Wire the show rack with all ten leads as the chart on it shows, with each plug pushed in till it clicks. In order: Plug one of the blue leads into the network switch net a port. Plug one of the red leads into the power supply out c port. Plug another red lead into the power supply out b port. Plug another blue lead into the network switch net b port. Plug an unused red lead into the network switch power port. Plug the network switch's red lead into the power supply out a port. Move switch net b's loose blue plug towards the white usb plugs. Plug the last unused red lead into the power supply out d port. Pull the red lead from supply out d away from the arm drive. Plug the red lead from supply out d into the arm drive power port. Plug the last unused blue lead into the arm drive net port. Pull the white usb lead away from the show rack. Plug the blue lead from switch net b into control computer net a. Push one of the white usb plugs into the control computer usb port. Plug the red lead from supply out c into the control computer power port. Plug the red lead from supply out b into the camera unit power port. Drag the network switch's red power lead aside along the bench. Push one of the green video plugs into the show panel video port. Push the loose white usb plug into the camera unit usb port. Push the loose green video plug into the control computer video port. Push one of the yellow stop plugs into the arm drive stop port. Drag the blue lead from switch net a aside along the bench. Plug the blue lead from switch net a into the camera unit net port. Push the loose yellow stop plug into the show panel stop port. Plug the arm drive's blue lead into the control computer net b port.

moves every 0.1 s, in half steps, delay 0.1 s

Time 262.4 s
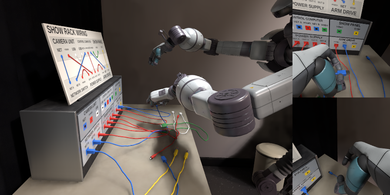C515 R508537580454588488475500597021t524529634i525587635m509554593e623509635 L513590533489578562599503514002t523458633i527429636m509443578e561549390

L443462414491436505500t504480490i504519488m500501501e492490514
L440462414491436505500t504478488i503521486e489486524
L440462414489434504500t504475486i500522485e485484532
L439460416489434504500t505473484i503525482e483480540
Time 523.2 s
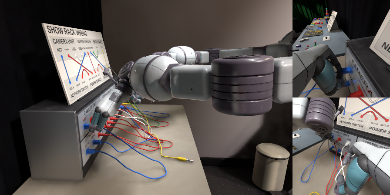C515 R498569473512588455403500474021t524529634i525587635m509554593e604524577 L452577418452587504509501600000t524452632i528434634m509444578e547521353

L466492504
hold
L467494507
hold
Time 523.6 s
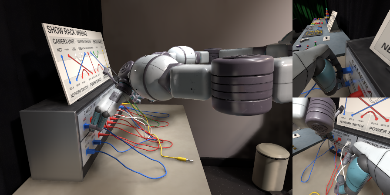C515 R498569473512588455403500474021t524529634i525587635m509554593e604524577 L452576418452587504509501600000t524452632i528434634m509444578e547521353

L467496507
hold
L465498505
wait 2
L465498505
L468500505
L473502504
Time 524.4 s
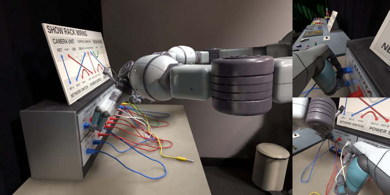C515 R498569473512588455403500474021t524529634i525587635m509554593e604524577 L452576418452587504509501600000t524452632i528434634m509444578e547521353

hold
L476504504
L476504504
L476506504
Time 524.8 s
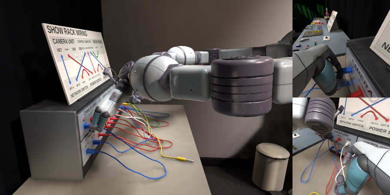C515 R497569473513588455403500474021t524529634i525587635m509554593e604524577 L452577418451587504509500600000t524452632i528434634m509444578e547522353

L476508504
hold
hold
hold
L477506507
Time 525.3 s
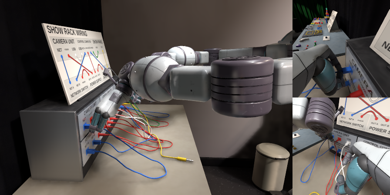C515 R497569473513588455403500474021t524529634i525587635m509554593e604524577 L452577418451587504509501600000t524452632i528434634m509444578e547522353

hold
L478506508
L478506508
hold
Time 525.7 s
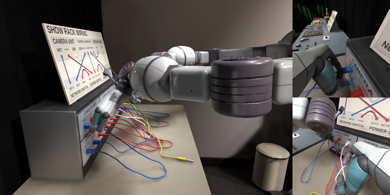C515 R497569473513588455403500474021t524529634i525587635m509554593e604524577 L452577418451587504509500600000t524452632i528434634m509444578e547522353

hold
L477506507
hold
hold
